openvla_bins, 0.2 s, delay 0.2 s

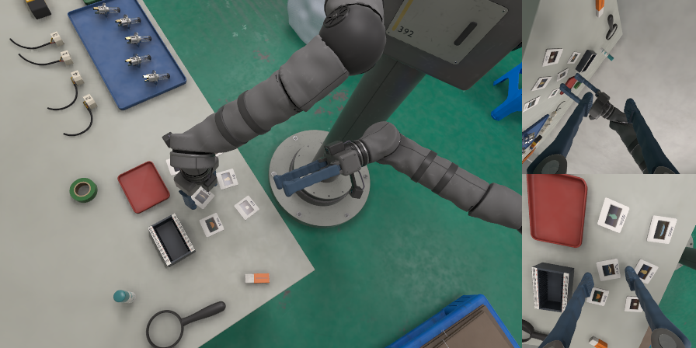R -153 45 886, -10 36 93, 60 -72 34, 64. L 55 22 775, -92 38 -12, 19 16 -97, 64. Camera 901, 10 -36 -93

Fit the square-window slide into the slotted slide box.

128 128 128 128 128 128 132 128 128 128 128 128 128 132
